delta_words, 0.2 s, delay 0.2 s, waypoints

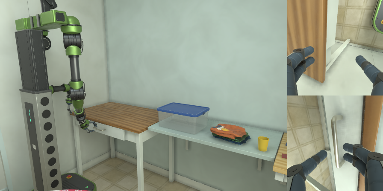R -485 682 1870, 52 56 65, 35 -83 44, 32, tips 0 -25 146, 12 24 147, -12 24 147. L -693 534 2003, 19 91 36, -57 41 -72, 84, tips 0 51 146, 12 -50 147, -12 -50 147. Base. Camera 1400, 0 20 98, 100 2 0

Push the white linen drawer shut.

R left 1 up 2 near 3 tipaway 0 open 1t500500500i500500500m500500500 L right 0 open 1t500500500i500499500m500499500 B500500500
